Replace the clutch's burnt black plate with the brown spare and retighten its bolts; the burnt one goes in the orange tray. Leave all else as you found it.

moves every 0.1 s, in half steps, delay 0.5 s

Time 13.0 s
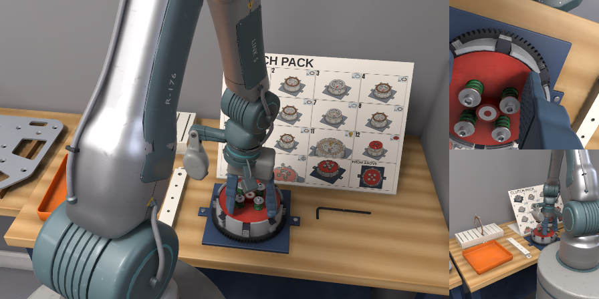C540 R503671410491600502401491513066e491520376

R501496444
R494496410
R493496393
R493496400
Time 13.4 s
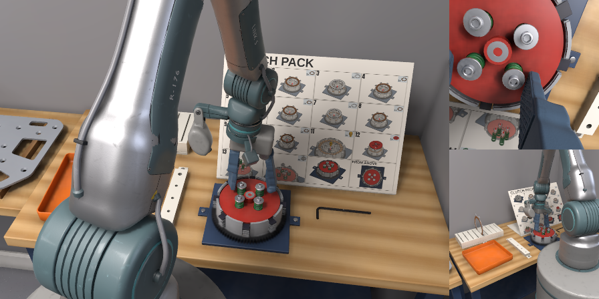C540 R505671429491600501401491513066e490525385

R492496444
R494498499
R498500550
R506500583
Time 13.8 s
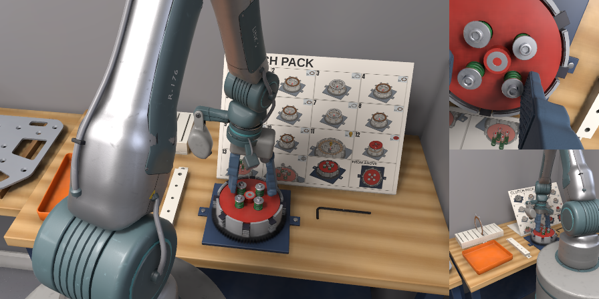C540 R505671422491600502401491513066e491522381

R509498597
R512498589
R511498547
R509496496
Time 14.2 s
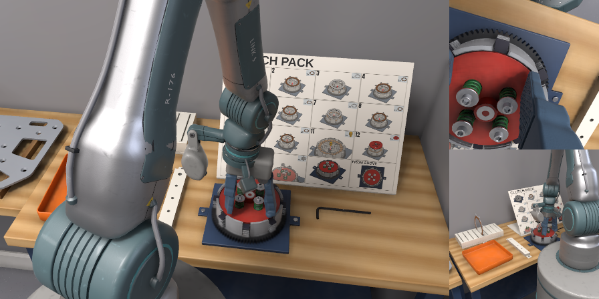C540 R503671410491600502401491513066e490520376

R501496444
R493496411
R492496397
R493496404
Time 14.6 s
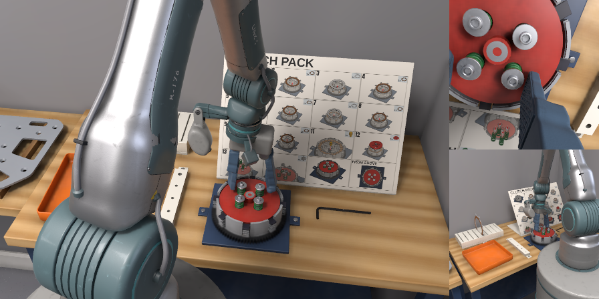C540 R505671429491600501401491513066e490525385

R493498446
R494498499
R498500550
R506500583
